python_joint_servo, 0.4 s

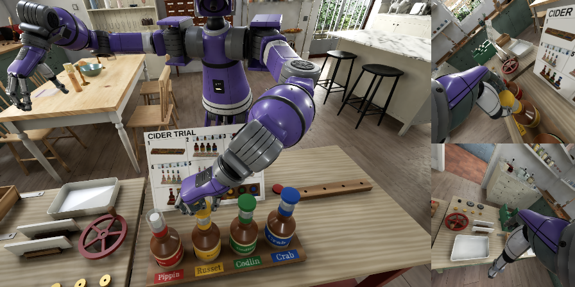R joints 106 73 -62 97 -104 81 -155, 515 -395 409, 0 0 -100, 100 -6 0, 96, tips 15 -12 123, 21 106 124, 4 106 125, -13 107 122. L joints 102 27 -84 46 115 -66 -59, 636 137 242, 1 0 -100, -33 94 -1, 36, tips 16 -20 124, 25 -72 125, 6 -72 125, -10 -43 56. Torso joints 486. Base. Camera 871 262 643, -74 -26 -62, -30 95 -4
right.servo_j([1.844, 1.273, -1.091, 1.687, -1.819, 1.417, -2.709])
right.gripper.move(0.096)
right.move_thumb(0.015, -0.012, 0.123)
right.move_index(0.021, 0.106, 0.124)
right.move_middle(0.004, 0.106, 0.125)
right.move_ring(-0.013, 0.107, 0.122)
left.servo_j([1.786, 0.470, -1.463, 0.805, 2.004, -1.158, -1.030])
left.gripper.move(0.036)
left.move_thumb(0.016, -0.020, 0.124)
left.move_index(0.025, -0.072, 0.125)
left.move_middle(0.006, -0.072, 0.125)
left.move_ring(-0.010, -0.043, 0.056)
torso.move(0.486)
base.move(0.000, 0.000, 0.000)

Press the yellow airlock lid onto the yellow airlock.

right.servo_j([1.847, 1.273, -1.088, 1.688, -1.818, 1.420, -2.709])
left.servo_j([1.795, 0.476, -1.460, 0.820, 1.997, -1.168, -1.017])
left.gripper.move(0.021)
left.move_thumb(0.019, -0.061, 0.108)
left.move_index(0.022, -0.052, 0.119)
left.move_middle(0.005, -0.053, 0.117)
